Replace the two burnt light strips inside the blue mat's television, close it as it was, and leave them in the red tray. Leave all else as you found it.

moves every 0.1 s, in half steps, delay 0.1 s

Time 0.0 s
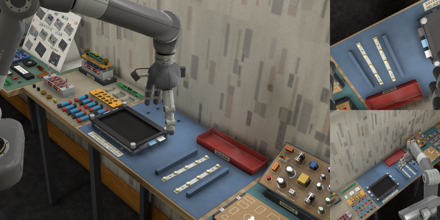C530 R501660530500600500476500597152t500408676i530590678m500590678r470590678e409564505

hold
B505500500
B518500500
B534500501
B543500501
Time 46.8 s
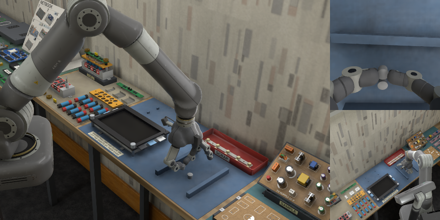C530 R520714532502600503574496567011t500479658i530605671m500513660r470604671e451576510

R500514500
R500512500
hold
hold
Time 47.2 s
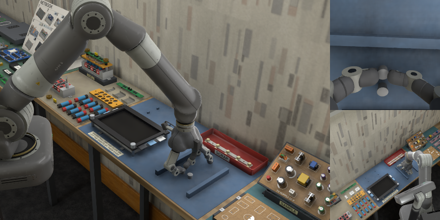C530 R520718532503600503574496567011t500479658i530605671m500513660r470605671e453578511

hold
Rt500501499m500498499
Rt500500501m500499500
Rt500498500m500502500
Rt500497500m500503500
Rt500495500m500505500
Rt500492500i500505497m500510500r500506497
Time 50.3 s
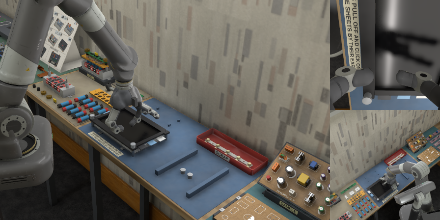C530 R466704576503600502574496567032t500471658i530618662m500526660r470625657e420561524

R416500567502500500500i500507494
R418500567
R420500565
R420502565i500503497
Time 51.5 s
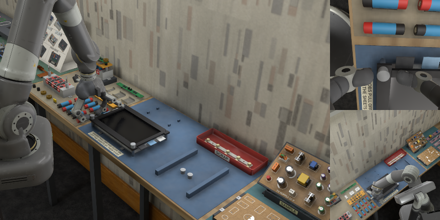C530 R432710603504600503574495567032t500471658i530625657m500526660r470625657e414564540

Rt500505500m500495500
hold
R500500500t500505500
Rt500503500m500495500
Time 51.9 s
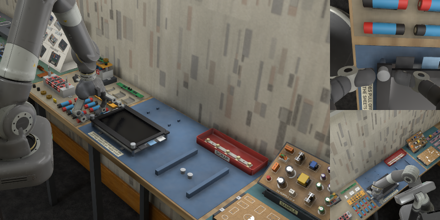C530 R432710603503600503574495567024t500475658i530625657m500523660r470625657e414564540

Rt500503500m500495500
Rt500503500m500495500
Rt500498499m500495500
Rm500495500
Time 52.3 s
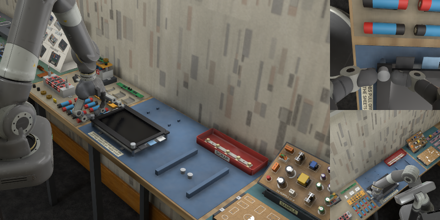C530 R432710603503600503574495567017t500477658i530625657m500517660r470625657e414564540

Rt500502498m500496498r500499501
Rt500510496i500494505m500487493r500494505
Rt500516493i500493506m500480487r500493506
Rt500516492i500493506m500477485r500492506
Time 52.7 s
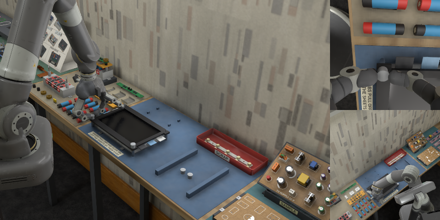C530 R432710603503600503574495567013t500478657i530622659m500514659r470622659e414564540

R500492500t500516492i500492506m500476485r500492506
R500480500i500492506r500492506
R500468500t500516491i500492506m500477486r500492505
R500460500i500492505m500476484r500492505
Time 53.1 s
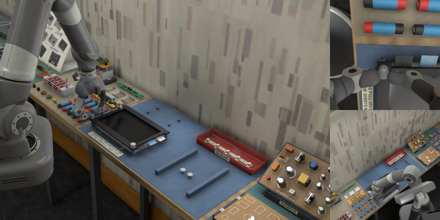C530 R432707603503600503574495567010t500480657i530613666m500513660r470612667e413564539

R500470500i500492505r500492505
R500486500i500492505r500492505
Ri500492504r500492505
R500500500r500492504
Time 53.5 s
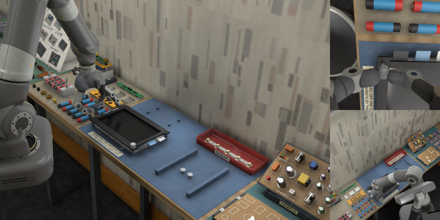C530 R432702603504600503574495567010t500480657i530604672m500514660r470603673e411562535

hold
Rt500512494i500495502m500481488
R500498500t500509496i500495502m500486492r500496501
R510496490t500507497m500489494r500497501
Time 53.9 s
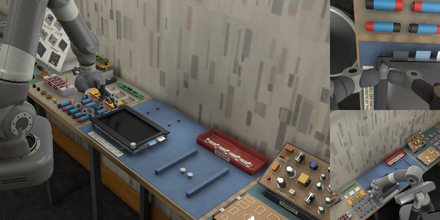C530 R432702603503600503574495567010t500480657i530597675m500514660r470596676e411562535

R528498470t500505497m500491495
R548500450t500504498m500493496
R562498436m500494497r500501500
R570500426t500503498m500495497
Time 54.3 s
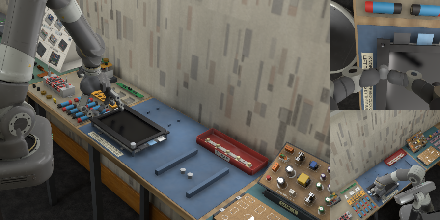C530 R442701593503600503574495567010t500480658i530594676m500514660r470594677e411560529

R574500424i500501500
R574500424t500502499i500502499m500496498r500501499
R572500424i500503499r500503499
R571500422i500504498r500504498
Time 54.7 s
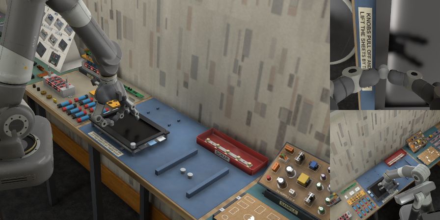C530 R456701578503600504574495567011t500480658i530595676m500514660r470595676e413559524

R574500424i500505498r500505498
R574500424498500500500i500505498m500497498r500504498
R572500424i500504498r500504498
R572498424i500503498r500503498
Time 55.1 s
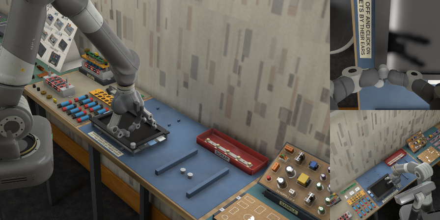C530 R472702561503600503574496567011t500480658i530601674m500514660r470600674e417559519

R574498424m500496498r500503498
R574500424i500502499
R574500426i500502499r500502499
R572502426
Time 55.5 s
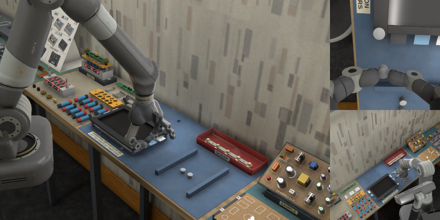C530 R491701542503600503574496567011t500480658i530604672m500514660r470603672e425562513

R572502424
R568512428e546520472
R560530438
R546548452
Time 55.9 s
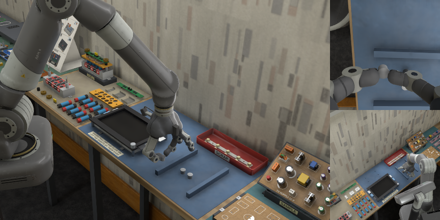C530 R504704528503600503574496567011t500480658i530604672m500514660r470604671e432564509

R528562472
R512556488
R502534498
R498518502
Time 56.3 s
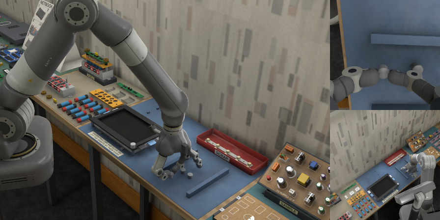C530 R510716522502600503574496567011t500480658i530604672m500514660r470604671e445572507

R498514502
R500512500
hold
Rm500497499r500501500
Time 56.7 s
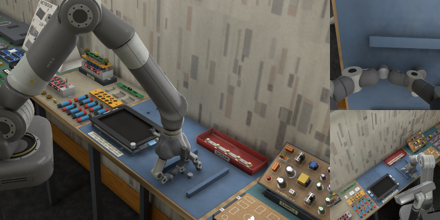C530 R510718522503600503574496567011t500480658i530604672m500514660r470604671e446573507

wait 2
Rt500501499m500499499
Rt500499500m500499500r500499500
Rt500498500m500501500
R500502500t500497500m500503500
Rt500496500m500505500
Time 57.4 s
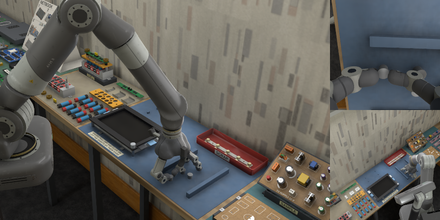C530 R510718522503600503574496567012t500479658i530604672m500514660r470604672e446573507

Rt500492500i500506497m500510500r500506496
Rt500494500i500513492m500510500r500513492
Ri500515490r500515489
Ri500510492r500513491
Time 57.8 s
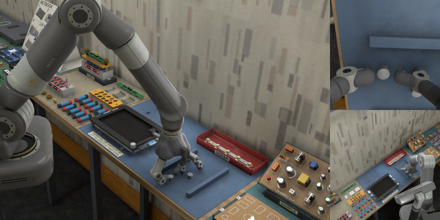C530 R510718522503600503574496567028t500472658i530614666m500524660r470613666e446573507

Ri500506495r500508493
Ri500505496r500505496
Rr500503498
R500496500i500505496
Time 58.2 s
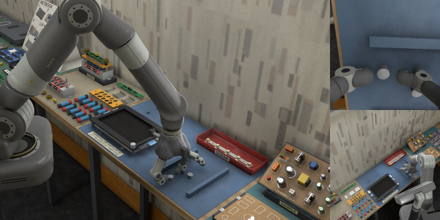C530 R510718522503600503574496567032t500471658i530621660m500526660r470623658e446573507

R500488500
R496472502
R490450508i500502498r500502498
R478440522
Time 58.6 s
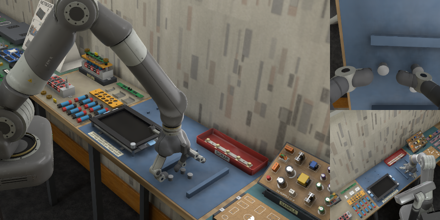C530 R509712523503600503574495567032t500471658i530623659m500526660r470623659e441569507

R462448538
R448466552
R438484560
R432496564
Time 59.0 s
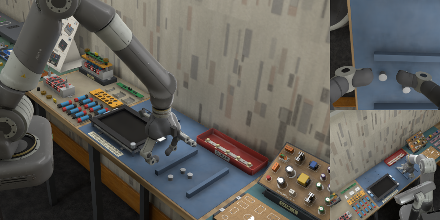C530 R500704532504600503574495567032t500471658i530623659m500526660r470623659e433565509

R432500566
R432500564
R434502562
R442508556
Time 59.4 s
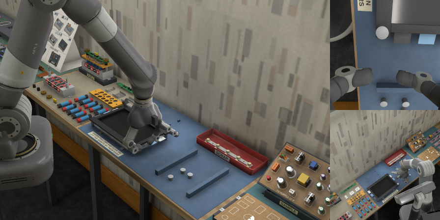C530 R485704546504600503574495567032t500471658i530623659m500526660r470623659e424561514

R454516546
R470522528
R488528512
R498524502
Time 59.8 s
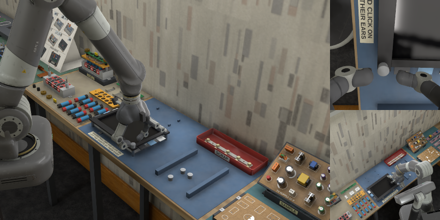C530 R476709555503600503574496567032t500471658i530623659m500526660r470623659e424562518

R500512500502500500500
hold
hold
hold
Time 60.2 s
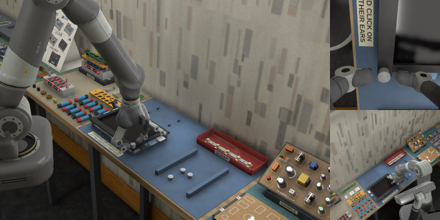C530 R476710555503600503574495567032t500471658i530623659m500526660r470623659e425562519

R502498500t500505500i500502498m500496500r500502498
R502496498
Rm500496500
Rt500503500m500496500
Rt500503500m500496500
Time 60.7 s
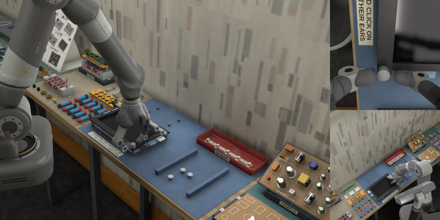C530 R476710555503600503574495567024t500475658i530622659m500523660r470622659e424562518

Rt500503500m500496500
Rt500503500m500496501
Rt500499500m500496501
Rm500495500
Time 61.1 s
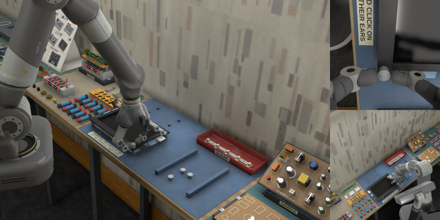C530 R476710555503600503574495567017t500477658i530622659m500517661r470622659e424562518

Rt500500499m500499500
Rt500507497i500501499m500491495r500501499
R500500500t500513493i500497502m500483489r500497502
Rt500517491i500494505m500476484r500494505
R500498500t500515492i500492506r500492506
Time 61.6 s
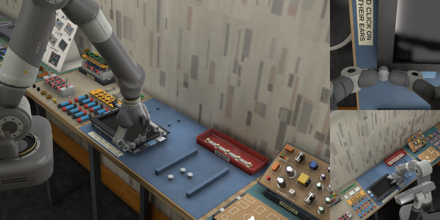C530 R476710555503600503574495567012t500479657i530618663m500514659r470618663e424562518

R500486500t500516492i500494504m500477486r500494504
R500472500i500496503m500478487r500496503
R500462502i500499500m500477485r500499500
R500462500i500501499m500476484r500501499
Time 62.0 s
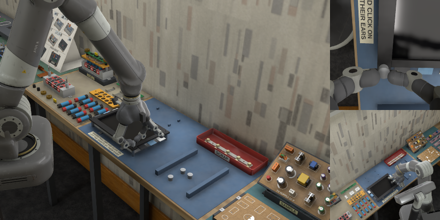C530 R476706555503600504574495567010t500481657i530607671m500514660r470607671e422561517

R500478500
R500494500i500495503r500495503
hold
hold
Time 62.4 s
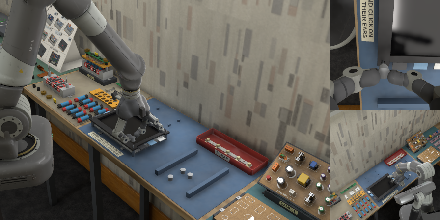C530 R476702555503600503574495567010t500481657i530605672m500514660r470605672e418559516

R500498498t500513492i500497502m500478485r500497502
R504496496t500510495i500497501m500483490r500497501
R522498480t500507496i500498501m500487492r500498501
R542500460t500505497m500490494
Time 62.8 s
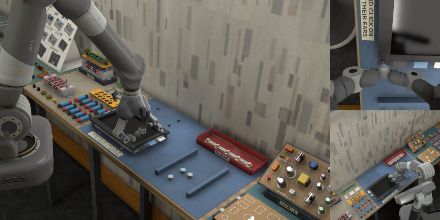C530 R478701553503600503574495567010t500481657i530601674m500514660r470601674e419560515

R560500440t500504498i500497501m500492496r500497501
R572500428t500503498i500498501m500493496r500498501
R578500423i500498501m500495497r500498501
R577500421498500500500t500502499i500498501r500498501
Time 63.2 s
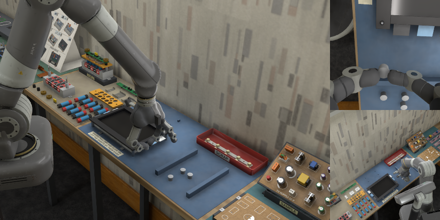C530 R491701540503600504574495567010t500480658i530599675m500514660r470599675e424561513

R578500423i500499500m500496498r500499500
R576504424
R570520430m500497498
R560538440t500502499i500502499r500502499
